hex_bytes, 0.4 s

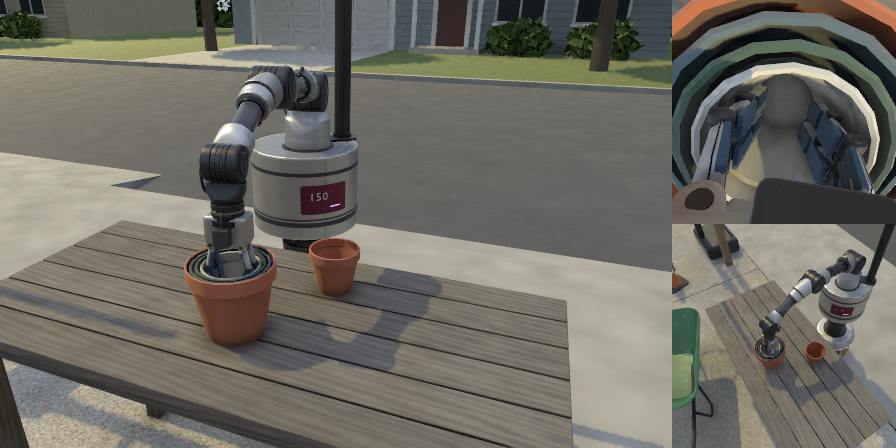R -206 526 907, -1 100 -3, -98 0 17, 54. Camera 626, 0 39 92, 100 0 0

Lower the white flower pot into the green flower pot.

8028007168007F7806B09
